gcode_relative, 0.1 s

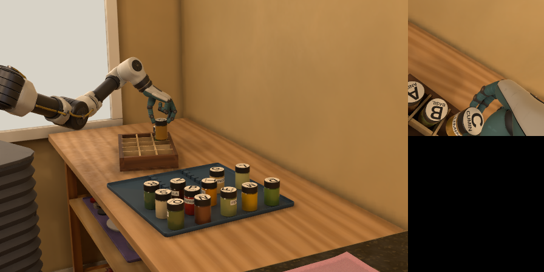R 711 -149 142, 0 0 -100, 76 -65 0, 39, tips 15 18 124, 24 72 125, 6 72 125, -10 43 56, -22 42 51. Base. Camera -818 -1530 637, 76 59 -26, 61 -79 -1

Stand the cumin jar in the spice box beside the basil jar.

G91 G1 X0.7 Y-0.5 Z-16.4 A0.0 B0.0 C0.0 S24.1
